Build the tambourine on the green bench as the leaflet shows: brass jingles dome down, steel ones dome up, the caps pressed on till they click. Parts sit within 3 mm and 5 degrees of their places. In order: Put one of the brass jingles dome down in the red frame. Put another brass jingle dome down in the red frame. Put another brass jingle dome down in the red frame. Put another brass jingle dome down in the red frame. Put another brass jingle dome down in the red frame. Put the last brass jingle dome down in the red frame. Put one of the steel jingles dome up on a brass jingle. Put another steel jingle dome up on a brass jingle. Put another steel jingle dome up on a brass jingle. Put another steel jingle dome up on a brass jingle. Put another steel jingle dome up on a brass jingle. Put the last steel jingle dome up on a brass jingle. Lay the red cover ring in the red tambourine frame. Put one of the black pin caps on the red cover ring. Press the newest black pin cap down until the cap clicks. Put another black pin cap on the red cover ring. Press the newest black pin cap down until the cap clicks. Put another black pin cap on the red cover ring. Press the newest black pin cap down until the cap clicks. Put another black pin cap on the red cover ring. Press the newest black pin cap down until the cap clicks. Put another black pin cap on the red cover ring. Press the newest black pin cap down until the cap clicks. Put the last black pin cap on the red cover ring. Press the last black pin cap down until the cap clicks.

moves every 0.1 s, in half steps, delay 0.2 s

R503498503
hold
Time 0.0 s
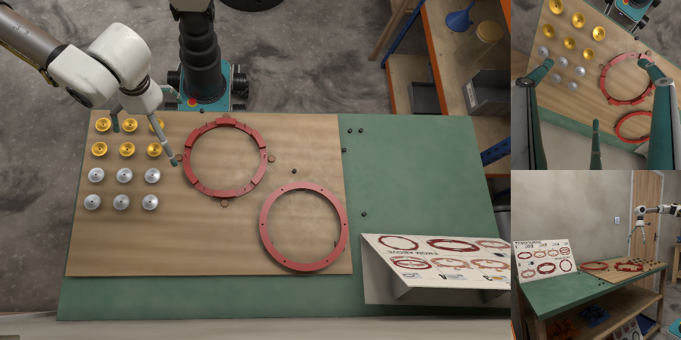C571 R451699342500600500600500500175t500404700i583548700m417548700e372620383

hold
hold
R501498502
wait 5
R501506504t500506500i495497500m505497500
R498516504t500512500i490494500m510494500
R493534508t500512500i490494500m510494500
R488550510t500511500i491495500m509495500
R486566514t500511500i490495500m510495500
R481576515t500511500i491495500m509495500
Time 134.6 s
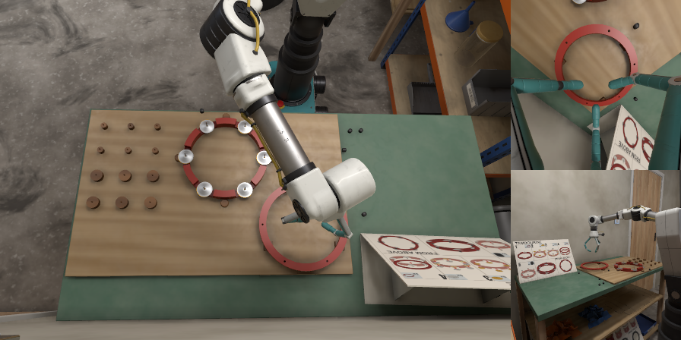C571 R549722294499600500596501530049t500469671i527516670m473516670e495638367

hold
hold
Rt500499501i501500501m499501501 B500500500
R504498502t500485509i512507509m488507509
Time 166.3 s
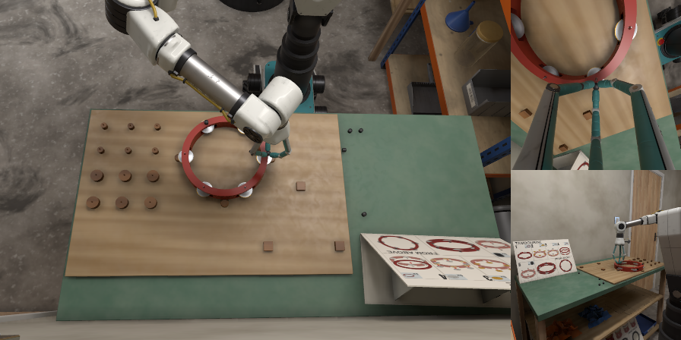C571 R522736345500600500584500554009t500491699i509506700m489506699e447644388

hold
hold
hold
hold
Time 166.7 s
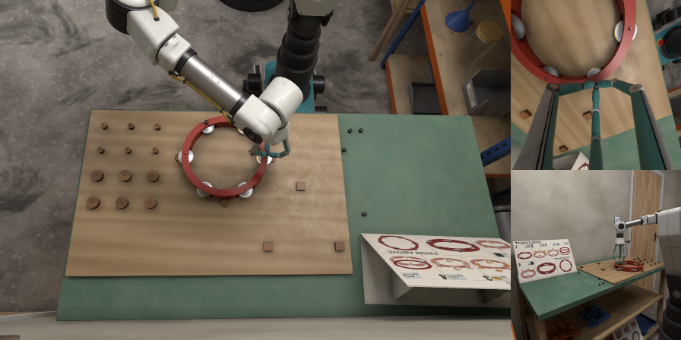C571 R522736345500600501584500554009t500491699i509506700m489506699e447644388

R500500503
R498502504
R497506505
R495506507
R495508507
R497508505
R498510504
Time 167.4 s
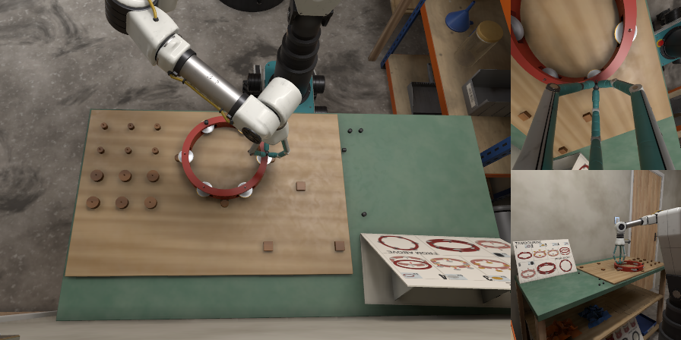C571 R521737345500600501584500554009t500491699i509506700m489506699e446645388

R500510503
R501510502
R501508502t500505498m509496496
R501506502
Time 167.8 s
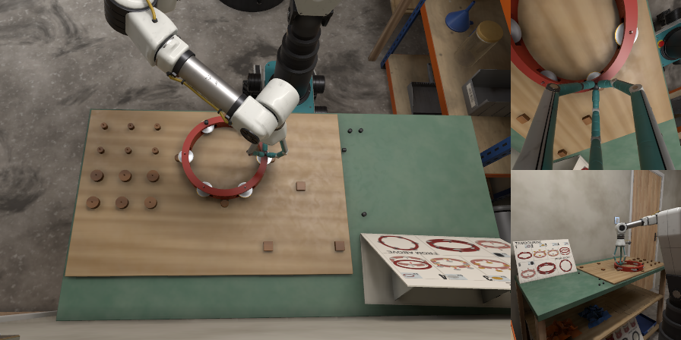C571 R520739346500600501584500554009t500491699i509506700m489506699e446646388

hold
hold
hold
Rt500504499i493497497m506497498
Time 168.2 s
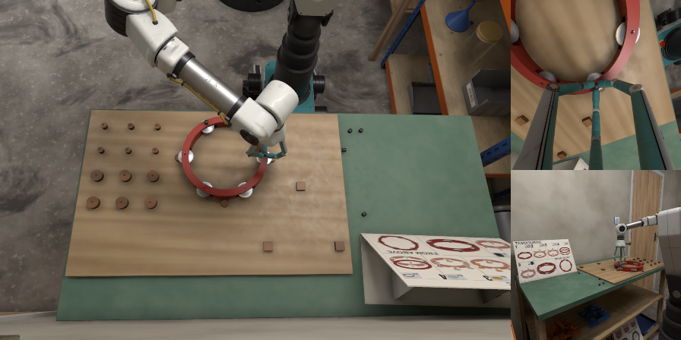C571 R520740345500600501584500554008t500490699i509506700m490506699e446646388

Rt500501499i498499499m502499499
Rt500499500i501500500m499500500
Rt500499500i501501500m499501500
Rt500498500i502501500m499501500
Rt500498500i502501500m498501500
Rt500498500
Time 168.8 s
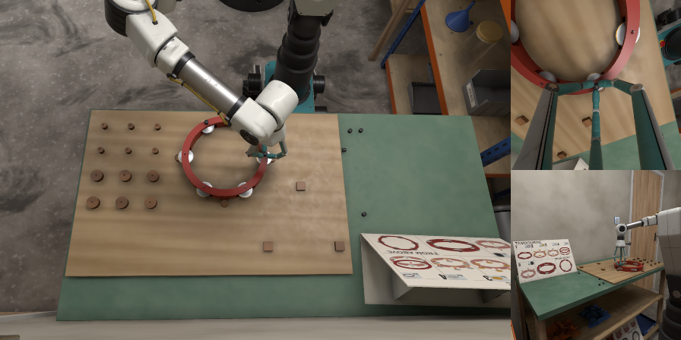C571 R520740345500600501584500554011t500489699i510506700m488507699e446646388

Rt500498500i502501500m499500500
Rm501499500
R504492502t500499500
R504486502
R504480502
R503480503i500499500e497490505
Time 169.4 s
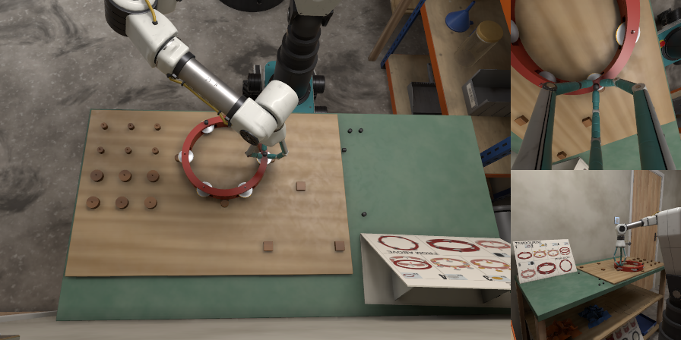C571 R520740345500600501584500554016t500486699i513508700m488507699e446646388

R503484503
hold
hold
Rt500502501i497499500m501499501
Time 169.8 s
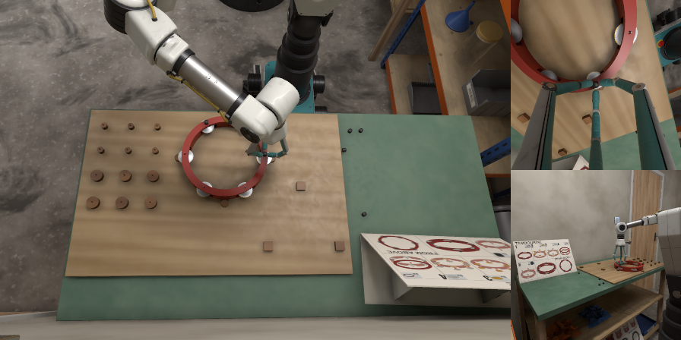C571 R520738346500600501584500554016t500486699i513507700m488507699e446644389

Rt500504501i495497500m503498501
Rt500505500i495497500m504498500
Rt500506500i495497500m505497500
Rt500506500i495497500m505497500
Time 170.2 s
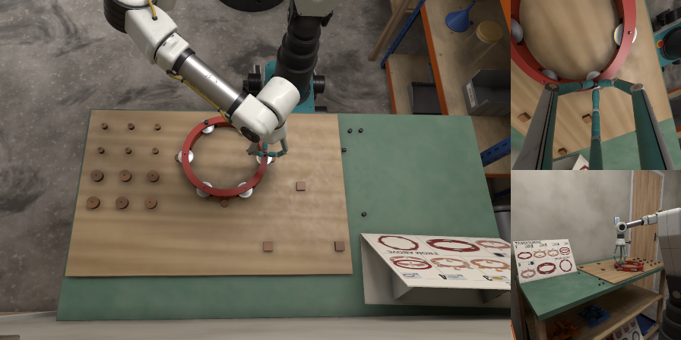C571 R521737346500600501584500554008t500490700i509505700m490505700e446644389

Rt500506500i495497500m505497500
Rt500502499i498499499m502499499
R501502502t500507497i493496497m507496497
R501504502i492495497m507496497
R501508502
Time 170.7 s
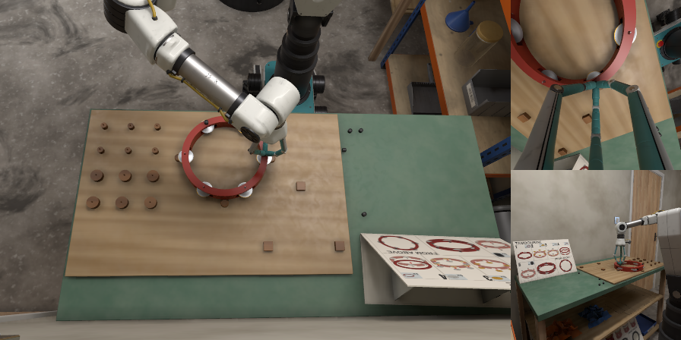C571 R521737346500600501584500554000t500494700i505503700m494503700e446644389

R501508502
R501510502t500509497i489494495m510494496
R501514502
hold
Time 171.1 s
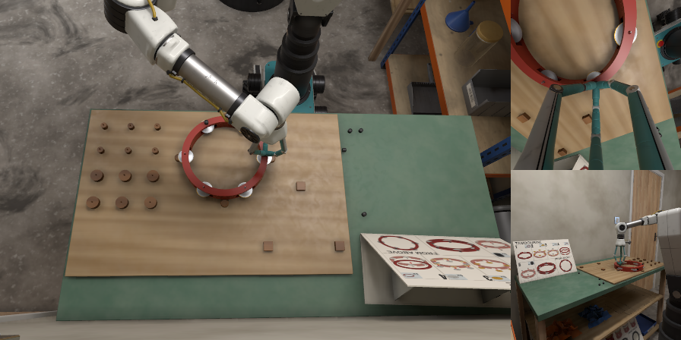C571 R521738346500600501584500554000t500495699i505503700m495503700e446645389

hold
hold
R503494503
R509476505i490494496
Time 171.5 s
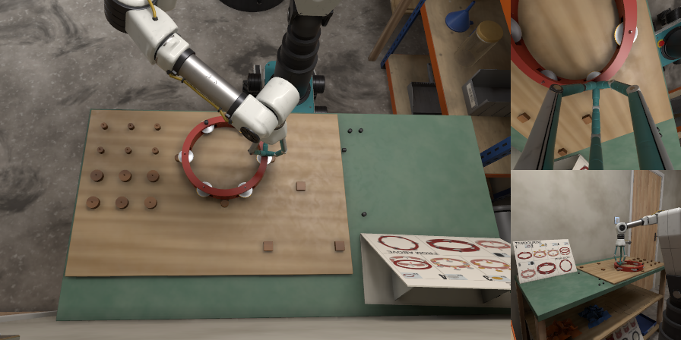C571 R521738346500600500584500554000t500495699i505503700m495503699e446645389

R538466516t500504498i494496497m506497497
R574462528t500495500i503501499m497501499
R605472541t500489500i509504500m492504500e560476460
R622486546t500490500m492504500e580478449
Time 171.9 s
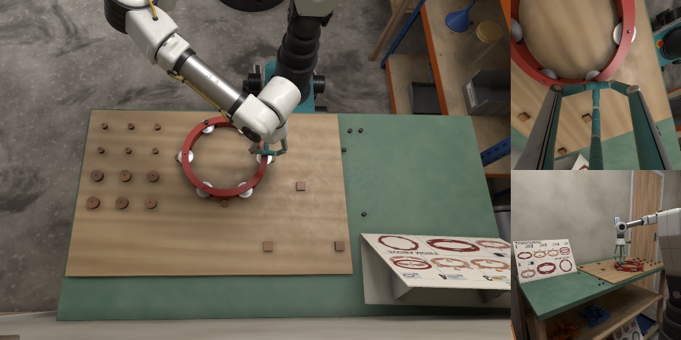C571 R522736346500600501584500554000t500496699i505503700m495503699e447644388

R628494548e588482447
R631496551m498501500e592484449
R632498553
R629500553
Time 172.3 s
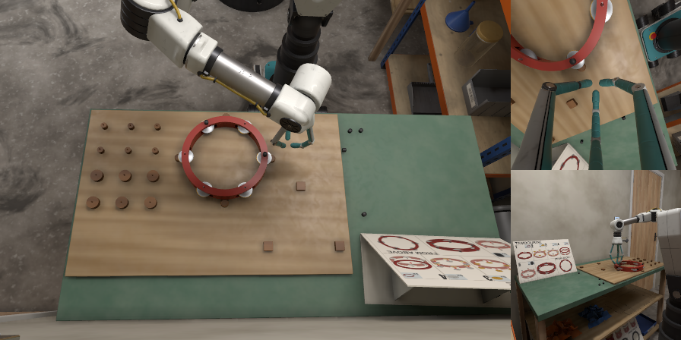C571 R539733352499600501584500554017t500485699i513507700m487507699e459640380

R630498550
R631500551499500498500
R630510550
R624526549
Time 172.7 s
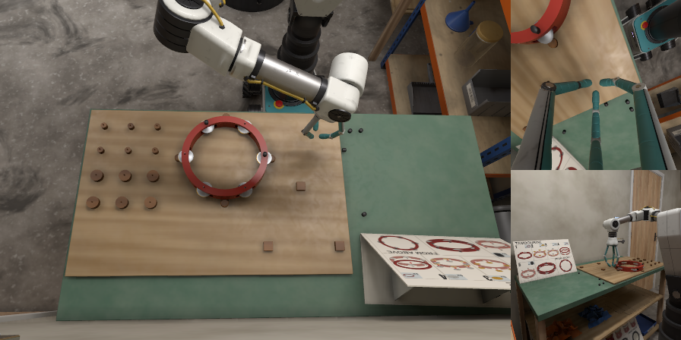C571 R560733360499600501584500554018t500484699i513508700m487508699e476637372

R613550545
R599566541e603534479
R576566531e583534485
R556552522
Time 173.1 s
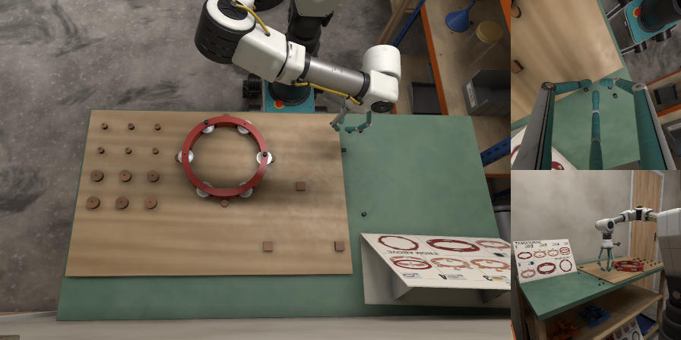C571 R583738368499600500584501554018t500484699i513508700m487508699e501640366

R531532513
hold
hold
hold
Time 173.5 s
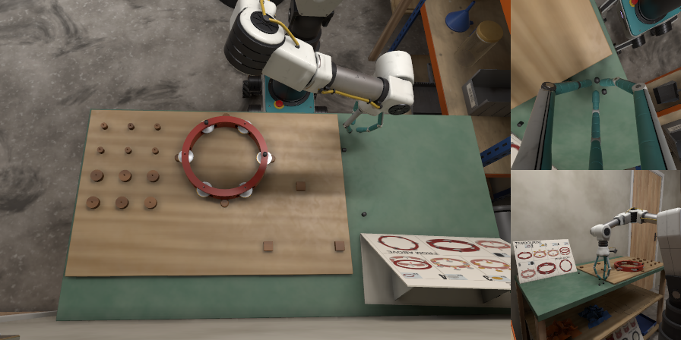C571 R591746372499600500584500554018t500484699i513508700m487508699e509643365

hold
hold
hold
R498512504
R495524504
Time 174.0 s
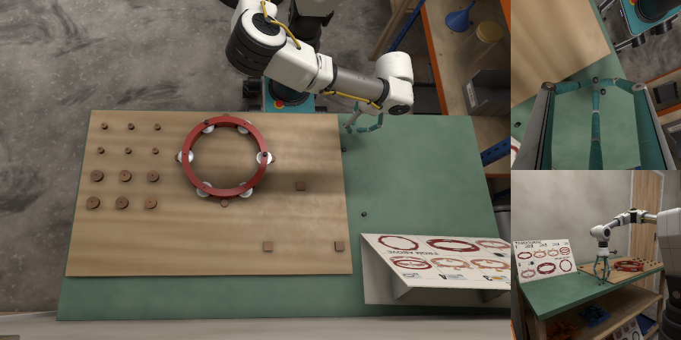C571 R592747372500600500584500554018t500484699i513508700m487508699e508643365

R494534505
R497532503
R500522503
R501512502
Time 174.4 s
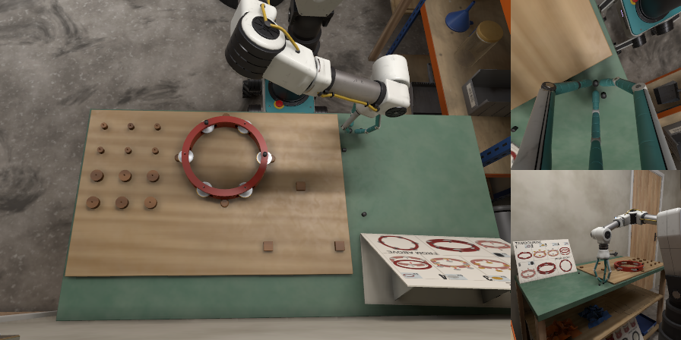C571 R591751372500600500584500554018t500484699i513508700m487508699e508646364

hold
Rt500502501i497499500m502499501
Rt500504501i495497500m503498501
Rt500505500m504498500
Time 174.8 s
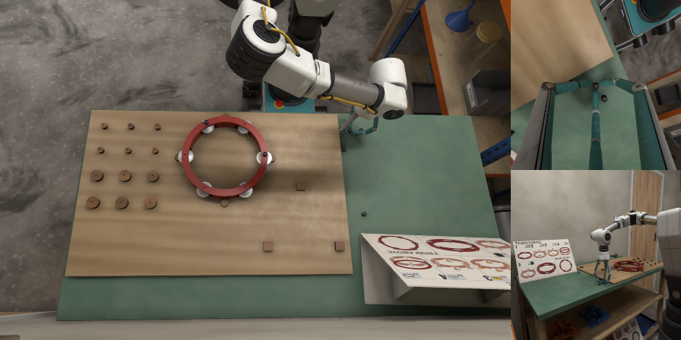C571 R591753372500600500584500554018t500484699i513508700m487508699e509647364

Rt500506500i495497500m505497500
Rt500502499i499499499m502499499
Rt500505498i493496497m507496497
Rt500507497i491495496m509495496
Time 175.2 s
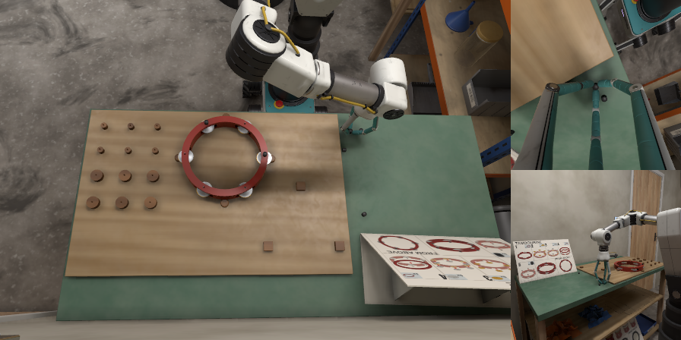C571 R591753372500600500584500554010t500489700i509505700m489506700e509647364

hold
Rt500506498
Ri492496497
hold
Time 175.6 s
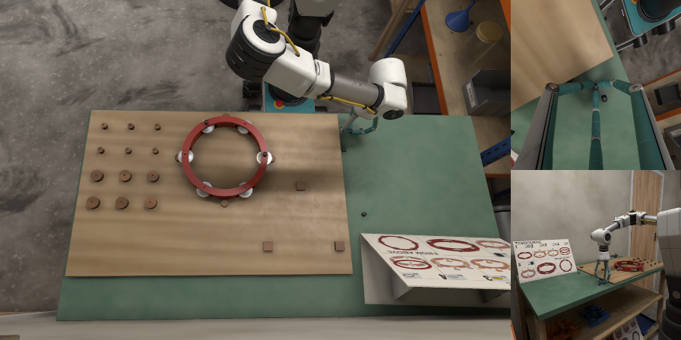C571 R591753372500600500584500554008t500490699i508505699m490506699e509647364

hold
R501478502
R501454502
R500422503
R493404503
R467408501
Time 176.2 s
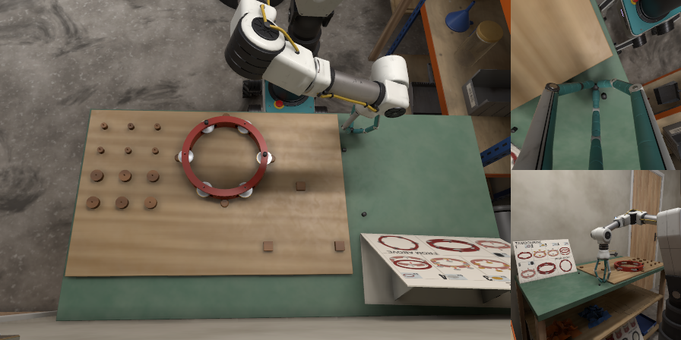C571 R590747372500600500584500554008t500490699i508505699m490506699e507644365

R433426500
R398456497
R374480496
R362496498e360496533
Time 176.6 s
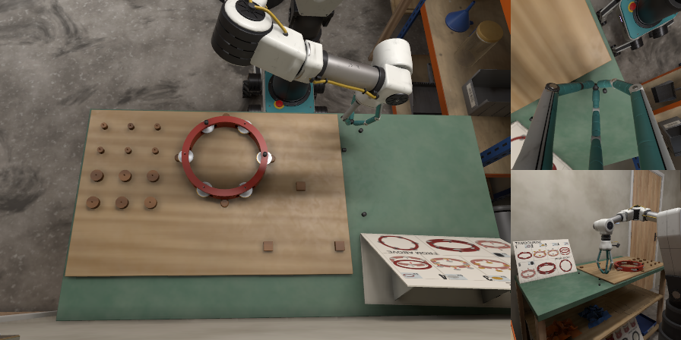C571 R582735372500600500584500554008t500490699i508505699m490506699e497637367

R358502499i491497497m508494497e359502541
R358502499e359504551
R358502499e358510560
R358502499e361516570
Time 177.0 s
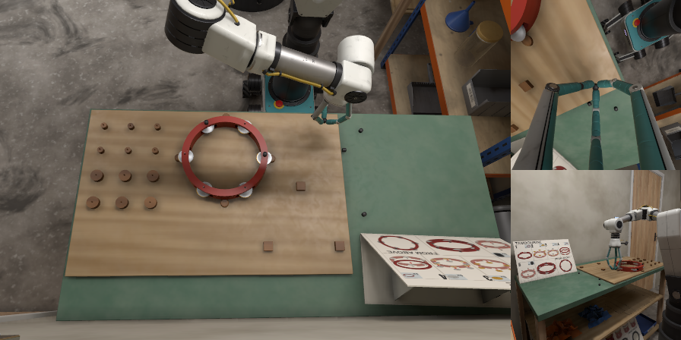C571 R559735371501600500584500554008t500490699i508505699m490506699e474636374

R359502497e363522579
R359502497e366522589
R359502497
R359502497
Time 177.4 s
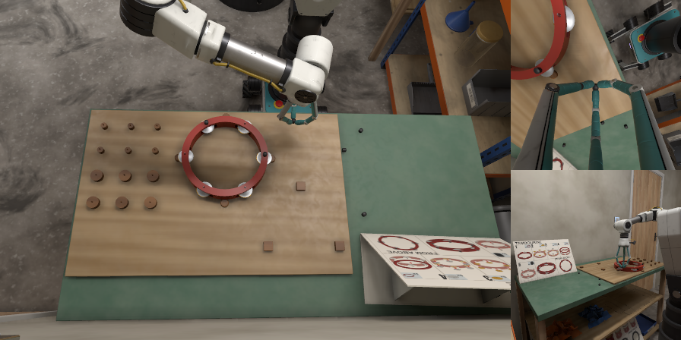C571 R539735371501600500584499554008t500490699i508505699m490506700e457638382

R365502498
R386502499
R416500501
R453500502
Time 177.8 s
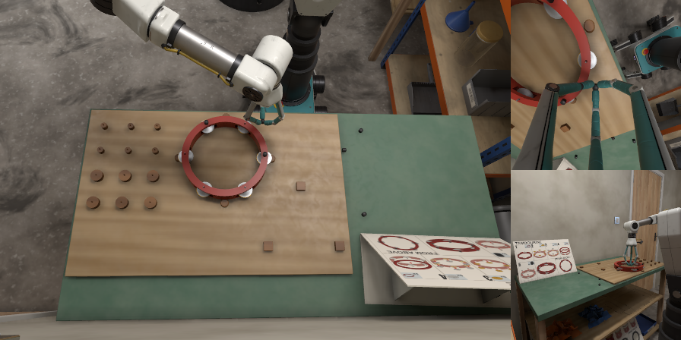C571 R513736370501600500584499554008t500490699i508505699m490505700e433644403

Ri493496497m509496497
hold
hold
hold
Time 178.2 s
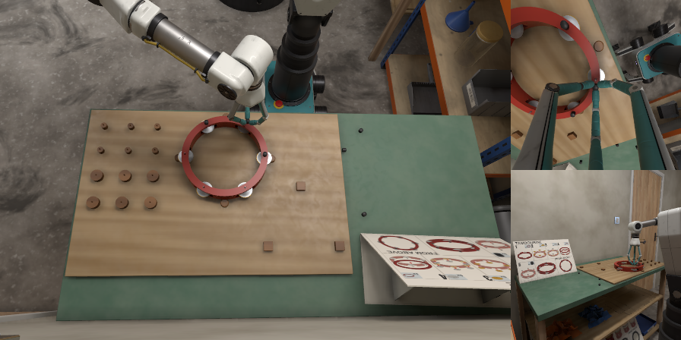C571 R507736370500600500584500554008t500490699i508505699m490506700e429646408

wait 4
R500498503
R498502504
R495504504
R494508505
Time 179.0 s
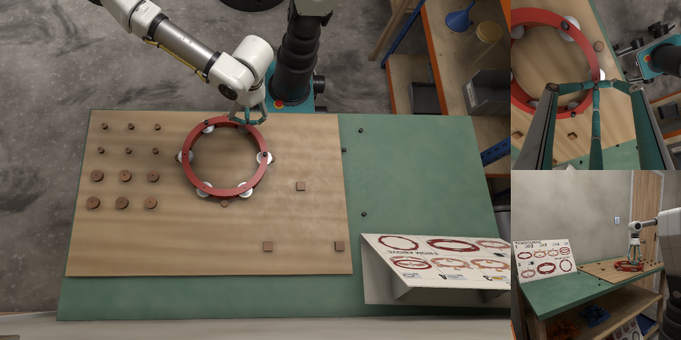C571 R507736370500600500584500554008t500490699i508505699m490506700e429646408

R494508505
R495508507
R497508505
R499510506e495504504
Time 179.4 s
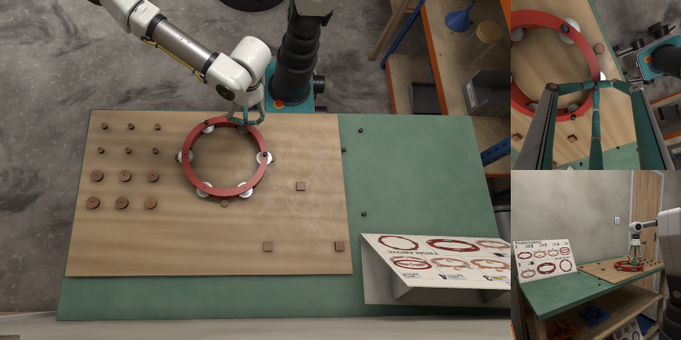C571 R506738370500600500584500554008t500490699i508505699m490506700e428647409

R500510503e497502503
R501510502e497502500
R503508500e497502503
Ri492497497m508494496
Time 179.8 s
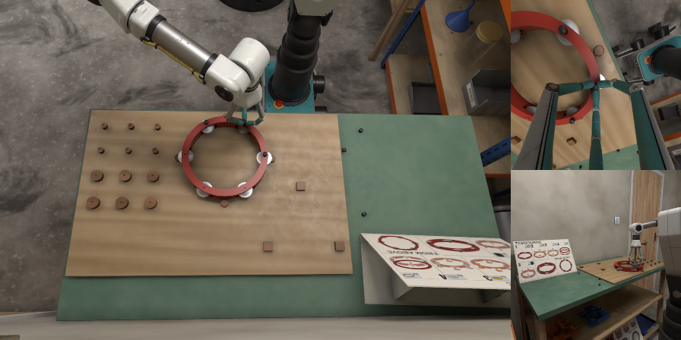C571 R505740371500600500584500554008t500490699i508505699m490506700e428647409

hold
hold
Rt500503499i494497498m507496498
Rt500501500i498499500m502499500
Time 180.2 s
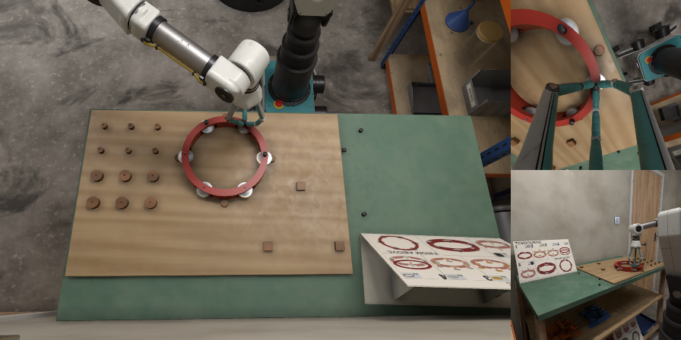C571 R505741371500600500584500554008t500490699i508506699m490506699e428647409

Rt500499500i501500500m500501500
Rt500499500i501501500m499500500
Rt500498500i502501500m499501500
Rt500498500m498501500
